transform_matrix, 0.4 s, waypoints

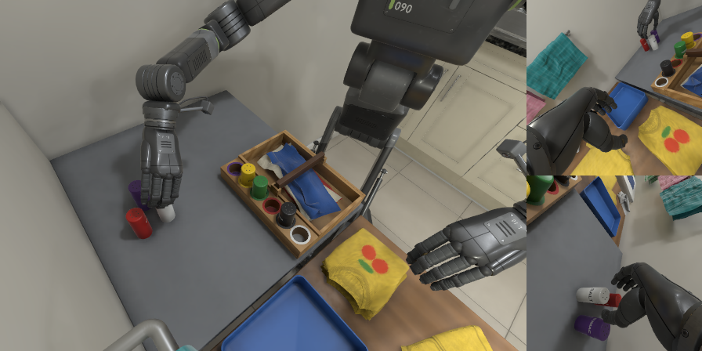R 597 -343 110, 35 -24 -91, 57 82 0, 53, tips 15 13 124, 21 81 125, 4 81 125, -13 82 121, -27 83 109. L 510 179 193, 12 -12 -99, -69 70 -17, 55, tips 15 -12 124, 21 -82 125, 4 -82 125, -13 -83 122, -27 -85 109. Base. Camera 810 -18 608, -58 -24 -78, -47 88 8
right matrix: -0.747 0.566 0.348 0.597 0.511 0.824 -0.243 -0.343 -0.425 -0.004 -0.905 0.110; gripper: 0.053; thumb: 0.015 0.013 0.124; index: 0.021 0.081 0.125; middle: 0.004 0.081 0.125; ring: -0.013 0.082 0.121; little: -0.027 0.083 0.109
left matrix: -0.712 -0.692 0.121 0.510 -0.703 0.701 -0.123 0.179 0.000 -0.172 -0.985 0.193; gripper: 0.055; thumb: 0.015 -0.012 0.124; index: 0.021 -0.082 0.125; middle: 0.004 -0.082 0.125; ring: -0.013 -0.083 0.122; little: -0.027 -0.085 0.109
base: 0.000 0.000 0.000

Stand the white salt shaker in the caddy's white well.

right matrix: -0.747 0.566 0.347 0.597 0.511 0.824 -0.245 -0.342 -0.425 -0.006 -0.905 0.106; little: -0.028 0.083 0.109
left matrix: -0.712 -0.692 0.121 0.510 -0.703 0.701 -0.124 0.179 0.001 -0.173 -0.985 0.193; gripper: 0.056; index: 0.021 -0.081 0.125; ring: -0.013 -0.082 0.122
